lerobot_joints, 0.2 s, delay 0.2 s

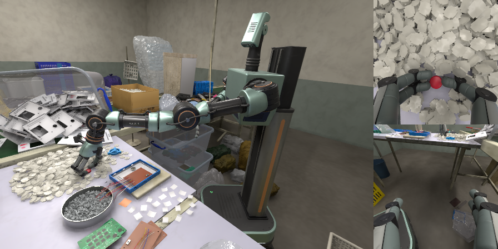R joints -46 64 131 102 -16 18, 348 -190 699, 51 73 -46, 84 -54 9, 126, tips 0 -75 146, 12 74 147, -12 74 147. L joints 71 6 22 3 -73 64, 774 308 738, 33 2 -94, -32 -94 -13, 16, tips 0 19 129, 12 -14 130, -12 -16 130. Torso joints 506. Camera 407 915 1194, -4 -93 -37, -100 3 5
{"right_j1.pos": -46.1, "right_j2.pos": 64.1, "right_j3.pos": 131.2, "right_j4.pos": 101.6, "right_j5.pos": -16.0, "right_j6.pos": 18.0, "right_grip.pos": 100, "right_thumb_x.pos": 0.0, "right_thumb_y.pos": -74.9, "right_thumb_z.pos": 145.6, "right_index_x.pos": 11.5, "right_index_y.pos": 73.6, "right_index_z.pos": 146.7, "right_middle_x.pos": -11.5, "right_middle_y.pos": 73.6, "right_middle_z.pos": 146.7, "left_j1.pos": 70.5, "left_j2.pos": 6.1, "left_j3.pos": 21.6, "left_j4.pos": 3.0, "left_j5.pos": -72.7, "left_j6.pos": 64.2, "left_grip.pos": 13, "left_thumb_x.pos": 0.0, "left_thumb_y.pos": 18.6, "left_thumb_z.pos": 128.9, "left_index_x.pos": 11.5, "left_index_y.pos": -13.7, "left_index_z.pos": 130.1, "left_middle_x.pos": -11.5, "left_middle_y.pos": -16.2, "left_middle_z.pos": 130.4, "t1.pos": 505.6}

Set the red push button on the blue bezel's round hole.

{"right_j1.pos": -46.0, "right_j2.pos": 64.1, "right_j3.pos": 131.2, "right_j4.pos": 101.3, "right_j5.pos": -16.0, "right_j6.pos": 18.3, "right_grip.pos": 100, "right_thumb_x.pos": 0.0, "right_thumb_y.pos": -74.9, "right_thumb_z.pos": 145.6, "right_index_x.pos": 11.5, "right_index_y.pos": 73.6, "right_index_z.pos": 146.8, "right_middle_x.pos": -11.5, "right_middle_y.pos": 73.6, "right_middle_z.pos": 146.8, "left_j1.pos": 70.5, "left_j2.pos": 6.1, "left_j3.pos": 21.1, "left_j4.pos": 2.8, "left_j5.pos": -72.3, "left_j6.pos": 64.2, "left_grip.pos": 1, "left_thumb_x.pos": 0.0, "left_thumb_y.pos": 15.2, "left_thumb_z.pos": 127.7, "left_index_x.pos": 11.5, "left_index_y.pos": -11.4, "left_index_z.pos": 128.8, "left_middle_x.pos": -11.5, "left_middle_y.pos": -12.3, "left_middle_z.pos": 128.9, "t1.pos": 505.4}
